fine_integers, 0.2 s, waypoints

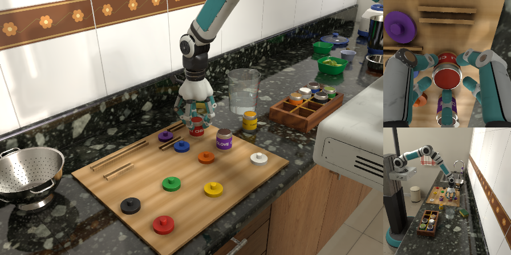R 668 -25 919, 1 0 -100, -80 -61 0, 56, tips 0 -36 147, 34 -11 147, 21 29 147, -21 29 146, -34 -11 147. Base. Camera -30 664 1463, 63 -60 -50, -70 -71 -3
66767,-2519,91853,-28136,13930,-77,5555,0,-3564,14675,3445,-1070,14687,2108,2882,14675,-2140,2894,14649,-3391,-1094,14677,0,0,0

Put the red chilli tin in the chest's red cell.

66687,-2505,91750,-28137,13932,-78,4633,0,-3064,14675,2845,-970,14687,1808,2482,14675,-1740,2394,14649,-2891,-894,14677,-2,-1,0
